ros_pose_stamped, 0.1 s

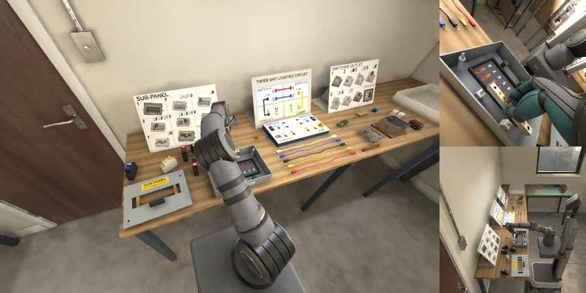R 479 -70 89, 16 1 -99, -98 -7 -16, 6, tips 14 31 104, 18 50 106, 4 49 105. Base. Camera 15 134 682, 64 -22 -74, -32 -95 0
pose: {position: {x: 0.4794, y: -0.0697, z: 0.0888}, orientation: {x: -0.730, y: 0.678, z: -0.055, w: 0.057}}
gripper: {position: 0.0065}
thumb: {thumb_x: 0.0140, thumb_y: 0.0308, thumb_z: 0.1039}
index: {index_x: 0.0178, index_y: 0.0504, index_z: 0.1058}
middle: {middle_x: 0.0039, middle_y: 0.0493, middle_z: 0.1051}
base: {forward: 0.0000, left: 0.0000, turn_left: 0.000}

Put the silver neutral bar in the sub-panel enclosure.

pose: {position: {x: 0.4789, y: -0.0692, z: 0.0752}, orientation: {x: -0.731, y: 0.681, z: -0.035, w: 0.038}}
gripper: {position: 0.0000}
thumb: {thumb_x: 0.0163, thumb_y: 0.0485, thumb_z: 0.0964}
index: {index_x: 0.0169, index_y: 0.0377, index_z: 0.1012}
middle: {middle_x: 0.0041, middle_y: 0.0426, middle_z: 0.1021}
base: {forward: 0.0000, left: 0.0002, turn_left: 0.000}
